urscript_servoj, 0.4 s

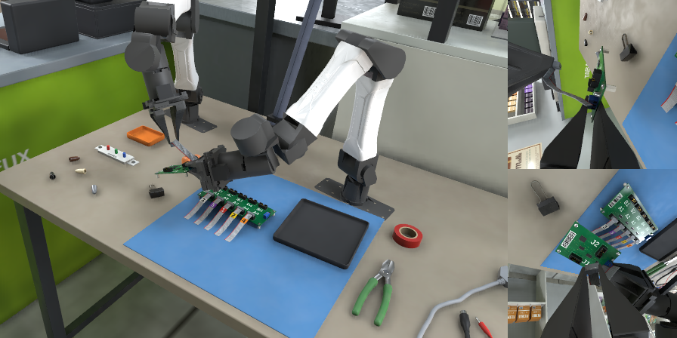R joints 35 25 67 68 70 -20, 379 -20 155, 7 47 -88, -86 47 18, 16. L joints 18 4 136 -21 49 58, 387 49 115, 43 -83 -36, 3 41 -91, 11. Camera 958 631 622, -69 -50 -52, -63 77 9
servoj([0.6176, 0.4316, 1.1755, 1.1781, 1.2229, -0.3471]) # right
rq_move(201) # right
servoj([0.3100, 0.0621, 2.3654, -0.3620, 0.8550, 1.0071]) # left
rq_move(219) # left

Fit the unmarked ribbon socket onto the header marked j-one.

servoj([0.6121, 0.4011, 1.1738, 1.2029, 1.2683, -0.0964]) # right
rq_move(235) # right
servoj([0.4025, -0.1207, 2.5278, -0.4343, 1.0269, 1.0997]) # left
rq_move(253) # left
